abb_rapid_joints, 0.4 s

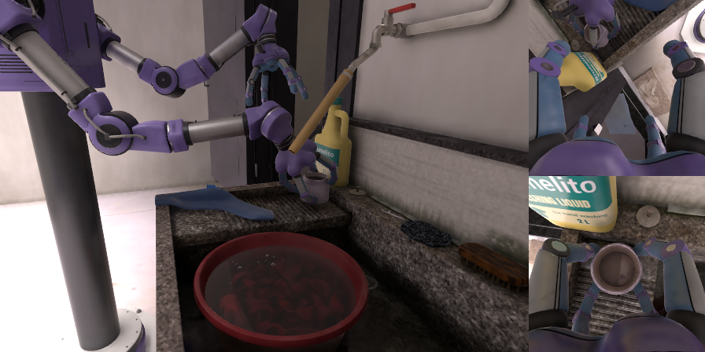R joints 31 0 67 38 -76 134, 808 -190 198, 55 25 -79, -28 -84 -46, 90, tips 0 -55 179, 54 0 179, 0 55 179, -55 0 179. L joints 53 -19 72 63 -149 94, 724 14 453, 16 -28 -95, -94 -32 -7, 195, tips 0 110 179, 110 0 179, 0 -110 179, -110 0 179. Camera 533 -1066 519, 13 94 -31, 99 -13 0
T_ROB_R: MoveAbsJ [31.4,0.0,66.8,37.7,-76.1,133.6], vmax, fine, tool0;
T_ROB_R: g_MoveTo 89.8;
T_ROB_R: Set_thumb [0.0,-54.6,178.5];
T_ROB_R: Set_index [54.0,-0.3,178.6];
T_ROB_R: Set_middle [0.1,54.8,178.7];
T_ROB_R: Set_ring [-55.0,0.0,178.6];
T_ROB_L: MoveAbsJ [53.1,-18.8,71.7,62.9,-148.6,93.9], vmax, fine, tool0;
T_ROB_L: g_MoveTo 195.4;
T_ROB_L: Set_thumb [0.0,109.8,178.8];
T_ROB_L: Set_index [109.9,0.0,178.8];
T_ROB_L: Set_middle [0.0,-109.9,178.8];
T_ROB_L: Set_ring [-109.9,0.0,178.8];

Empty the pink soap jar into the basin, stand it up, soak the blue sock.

T_ROB_R: MoveAbsJ [32.6,-0.4,63.1,35.3,-71.3,131.9], vmax, fine, tool0;
T_ROB_R: g_MoveTo 75.2;
T_ROB_R: Set_thumb [0.0,-43.2,175.3];
T_ROB_R: Set_index [37.9,-0.8,174.6];
T_ROB_R: Set_middle [-0.4,36.8,173.7];
T_ROB_R: Set_ring [-36.1,-0.2,172.8];
T_ROB_L: MoveAbsJ [53.1,-18.8,71.6,63.0,-148.6,93.9], vmax, fine, tool0;
